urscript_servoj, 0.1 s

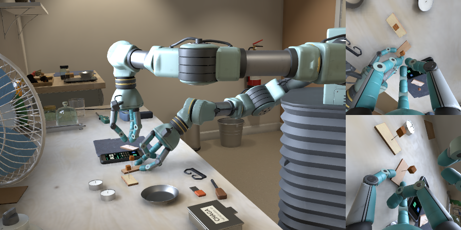R joints 59 -20 -67 53 40 -50 97, 604 320 24, 55 61 -57, 84 -36 41, 29, tips 0 -28 148, -18 -10 95, -18 9 152. L joints 93 39 -91 62 -125 112 32, 615 347 108, 0 1 -100, 70 71 1, 9, tips 0 13 146, 10 -6 147, -12 -7 147. Torso joints 257. Camera 17 1154 407, 47 -85 -23, -88 -47 -4
servoj([1.0214, -0.3452, -1.1780, 0.9218, 0.6947, -0.8741, 1.6949]) # right
rq_move(202) # right
set_thumb([0.000, -0.028, 0.148]) # right
set_index([-0.018, -0.010, 0.095]) # right
set_middle([-0.018, 0.009, 0.152]) # right
servoj([1.6284, 0.6820, -1.5967, 1.0808, -2.1800, 1.9462, 0.5562]) # left
rq_move(239) # left
set_thumb([0.000, 0.013, 0.146]) # left
set_index([0.010, -0.006, 0.147]) # left
set_middle([-0.012, -0.007, 0.147]) # left
set_torso([0.257])

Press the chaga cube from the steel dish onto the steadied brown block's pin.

servoj([1.0200, -0.3480, -1.1800, 0.9120, 0.6954, -0.8694, 1.6919]) # right
rq_move(203) # right
set_thumb([0.001, -0.028, 0.148]) # right
set_middle([-0.020, 0.002, 0.151]) # right
servoj([1.6281, 0.6811, -1.5971, 1.0780, -2.1794, 1.9457, 0.5547]) # left
rq_move(255) # left
set_thumb([0.000, 0.009, 0.146]) # left
set_index([0.005, -0.003, 0.146]) # left
set_middle([-0.008, -0.004, 0.147]) # left
